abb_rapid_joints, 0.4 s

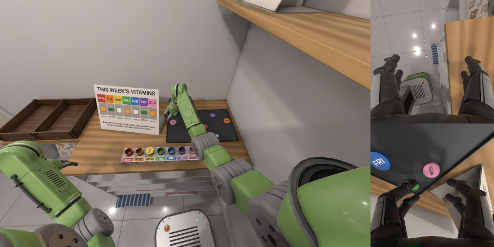R joints -11 41 17 52 152 111 32, 715 -38 84, 28 20 -94, -56 83 1, 59, tips 18 -37 147, 18 37 147, -18 37 146, -18 -37 146. L joints 40 -24 81 66 118 139 -114, 384 503 113, 8 27 -96, 96 -29 0, 126, tips 18 74 147, 18 -74 147, -18 -74 147, -18 74 147. Torso joints 712. Base. Camera 111 -13 695, 64 -12 -76, -19 -98 0
T_ROB_R: MoveAbsJ [-10.9,40.9,17.0,51.9,152.3,111.0,32.2], vmax, fine, tool0;
T_ROB_R: g_MoveTo 58.6;
T_ROB_R: Set_thumb [18.0,-37.3,146.7];
T_ROB_R: Set_index [18.4,37.3,146.7];
T_ROB_R: Set_middle [-18.4,36.7,146.4];
T_ROB_R: Set_ring [-18.4,-36.8,146.3];
T_ROB_L: MoveAbsJ [40.3,-24.3,80.6,66.2,117.5,139.2,-114.3], vmax, fine, tool0;
T_ROB_L: g_MoveTo 126.1;
T_ROB_L: Set_thumb [18.4,74.0,146.6];
T_ROB_L: Set_index [18.4,-74.1,146.5];
T_ROB_L: Set_middle [-18.4,-74.1,146.5];
T_ROB_L: Set_ring [-18.4,74.1,146.5];
Set_torso [712.1];
Set_base [0.0,0.0,0.0];

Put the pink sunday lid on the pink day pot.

T_ROB_R: MoveAbsJ [-11.2,41.0,14.3,51.3,154.9,104.9,35.6], vmax, fine, tool0;
T_ROB_R: g_MoveTo 58.4;
T_ROB_R: Set_thumb [18.0,-37.1,146.7];
T_ROB_R: Set_index [18.4,37.2,146.7];
T_ROB_R: Set_middle [-18.4,36.8,146.4];
T_ROB_R: Set_ring [-18.4,-36.7,146.4];
T_ROB_L: MoveAbsJ [40.4,-24.2,80.7,66.1,117.5,139.2,-114.4], vmax, fine, tool0;
Set_base [-0.1,0.0,0.0];
